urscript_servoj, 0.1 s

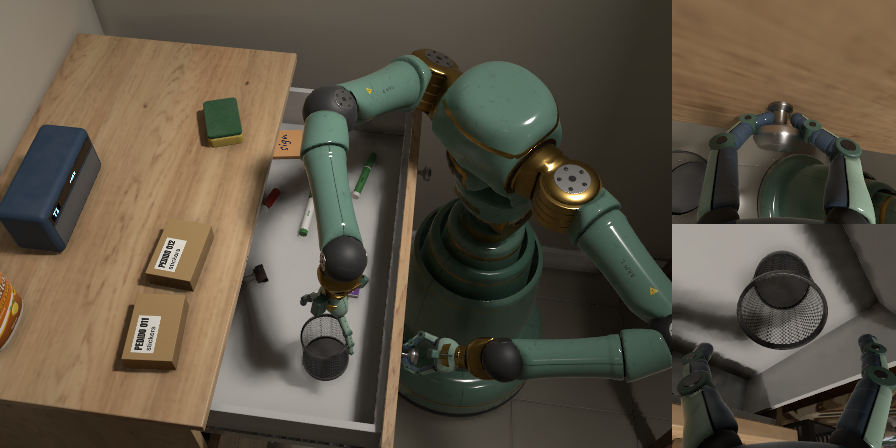R joints 126 -1 -114 70 111 -71 -28, 497 76 821, 20 2 -98, -8 100 0, 83, tips 0 -57 91, 0 57 92. L joints 97 85 -108 126 117 -17 66, 396 168 746, 47 -72 -51, -65 -67 35, 11, tips 0 10 94, 0 -12 95. Torso joints 172. Camera 773 464 1800, -34 -45 -82, -80 60 0
servoj([2.2034, -0.0248, -1.9881, 1.2272, 1.9311, -1.2426, -0.4957]) # right
rq_move(0) # right
set_thumb([0.000, -0.057, 0.091]) # right
set_index([0.000, 0.057, 0.092]) # right
servoj([1.7010, 1.4779, -1.8916, 2.1976, 2.0426, -0.2988, 1.1599]) # left
rq_move(222) # left
set_thumb([0.000, 0.010, 0.094]) # left
set_index([0.000, -0.012, 0.095]) # left
set_torso([0.172])

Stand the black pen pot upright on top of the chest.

servoj([2.2085, -0.0291, -2.0199, 1.2367, 1.9474, -1.2128, -0.4956]) # right
set_index([0.000, 0.058, 0.092]) # right
servoj([1.6982, 1.4911, -1.8916, 2.2041, 2.0525, -0.3045, 1.1465]) # left
rq_move(255) # left
set_thumb([0.000, -0.006, 0.085]) # left
set_index([0.000, 0.012, 0.082]) # left
